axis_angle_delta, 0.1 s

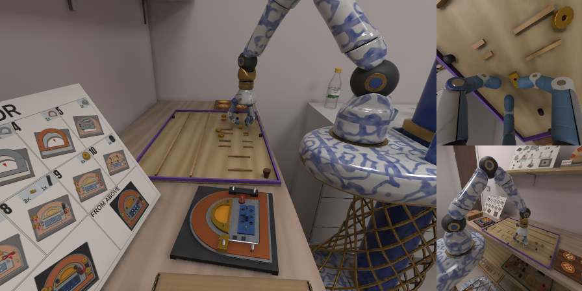R 395 -242 25, 0 0 -100, 51 -86 0, 31, tips 0 -23 132, 21 12 132, -20 11 133. Base. Camera 451 669 348, 5 -90 -42, -100 -6 1

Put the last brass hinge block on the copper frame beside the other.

position: 0.2 -0.1 -0.1; rotation: -0.05 -0.02 -1.00 0.2; gripper: 3.1; thumb: 0.0 0.0 0.0; index: 0.0 0.0 0.0; middle: 0.0 0.0 0.0
base: 0.0 0.0 0.0
